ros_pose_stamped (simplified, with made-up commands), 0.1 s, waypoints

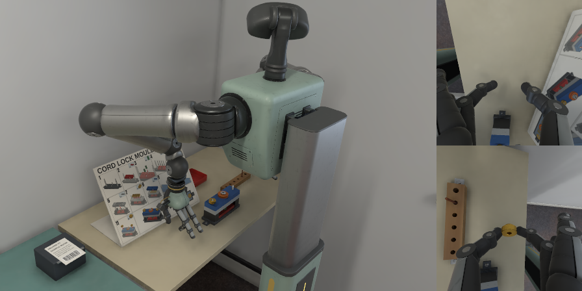R 289 -347 117, -17 -42 -89, -94 -21 27, 22, tips 0 -21 145, 23 87 141, 0 19 146, -23 84 143. L 289 156 93, 0 0 -100, 100 9 0, 42, tips 0 30 145, 23 -102 129, 0 -29 147, -23 -100 131. Base. Camera -600 1012 1018, 58 -69 -44, -74 -67 8
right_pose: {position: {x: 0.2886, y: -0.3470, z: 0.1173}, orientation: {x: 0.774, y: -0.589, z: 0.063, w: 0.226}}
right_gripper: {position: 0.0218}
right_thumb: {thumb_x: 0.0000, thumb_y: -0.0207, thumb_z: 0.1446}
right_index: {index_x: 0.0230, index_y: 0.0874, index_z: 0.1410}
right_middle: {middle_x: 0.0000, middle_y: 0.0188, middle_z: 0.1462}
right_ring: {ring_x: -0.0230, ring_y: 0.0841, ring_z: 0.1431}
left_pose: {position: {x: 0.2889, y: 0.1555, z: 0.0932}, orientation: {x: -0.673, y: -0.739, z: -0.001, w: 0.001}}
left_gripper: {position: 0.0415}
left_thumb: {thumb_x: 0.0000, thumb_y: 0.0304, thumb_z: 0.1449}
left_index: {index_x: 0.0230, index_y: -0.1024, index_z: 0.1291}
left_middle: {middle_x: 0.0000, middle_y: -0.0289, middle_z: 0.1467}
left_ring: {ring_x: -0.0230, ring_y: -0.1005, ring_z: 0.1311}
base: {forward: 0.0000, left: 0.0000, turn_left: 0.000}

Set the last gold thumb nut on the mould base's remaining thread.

right_pose: {position: {x: 0.2923, y: -0.3199, z: 0.1218}, orientation: {x: 0.875, y: -0.425, z: 0.006, w: 0.233}}
right_gripper: {position: 0.0080}
right_thumb: {thumb_x: 0.0000, thumb_y: -0.0105, thumb_z: 0.1414}
right_index: {index_x: 0.0230, index_y: 0.0873, index_z: 0.1411}
right_middle: {middle_x: 0.0000, middle_y: 0.0042, middle_z: 0.1409}
right_ring: {ring_x: -0.0230, ring_y: 0.0894, ring_z: 0.1393}
left_pose: {position: {x: 0.2886, y: 0.1554, z: 0.0930}, orientation: {x: -0.673, y: -0.739, z: -0.001, w: 0.001}}
left_gripper: {position: 0.0417}
left_thumb: {thumb_x: 0.0000, thumb_y: 0.0298, thumb_z: 0.1448}
left_index: {index_x: 0.0230, index_y: -0.1020, index_z: 0.1295}
left_middle: {middle_x: 0.0000, middle_y: -0.0290, middle_z: 0.1466}
left_ring: {ring_x: -0.0230, ring_y: -0.1032, ring_z: 0.1284}
base: {forward: -0.0002, left: -0.0004, turn_left: 0.000}
